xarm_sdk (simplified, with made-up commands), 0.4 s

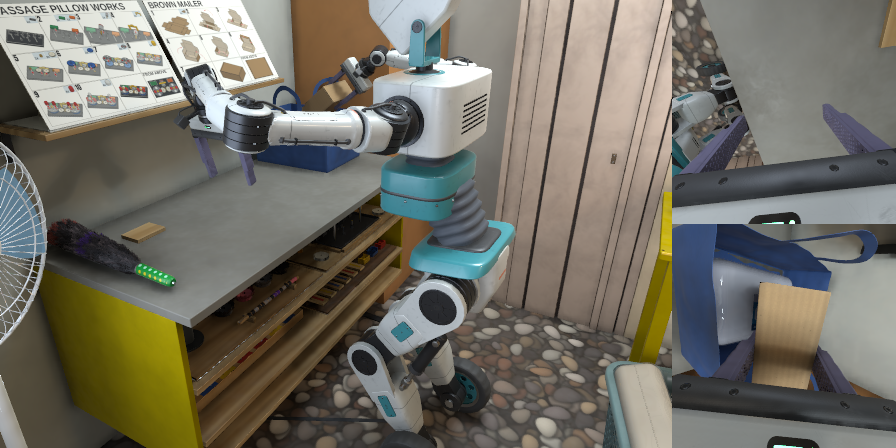R 651 -456 256, 78 3 -63, 63 3 78, 71. L 456 309 200, 1 -26 -97, 100 4 0, 120. Base. Camera -456 1198 624, 50 -76 -42, -84 -55 -2
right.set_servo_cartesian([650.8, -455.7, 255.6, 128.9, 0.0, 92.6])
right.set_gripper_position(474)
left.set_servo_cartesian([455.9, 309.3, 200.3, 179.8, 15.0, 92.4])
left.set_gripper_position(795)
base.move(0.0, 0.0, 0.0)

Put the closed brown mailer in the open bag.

right.set_servo_cartesian([699.2, -453.0, 226.5, 124.2, -0.3, 92.4])
right.set_gripper_position(435)
left.set_servo_cartesian([455.7, 309.4, 200.3, 179.8, 15.1, 92.4])
base.move(0.0, 0.1, 0.0)
